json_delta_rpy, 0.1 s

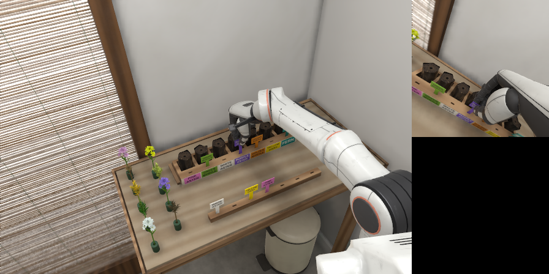R 681 29 122, 7 1 -100, 100 4 7, 0, tips 21 56 176, 33 74 178, 9 76 177, -14 61 79, -31 60 72. Base. Camera -79 356 918, 70 -19 -68, -33 -94 -8

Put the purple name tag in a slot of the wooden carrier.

{"arm": {"position": {"x": 0.1, "y": -0.1, "z": -2.6}}}
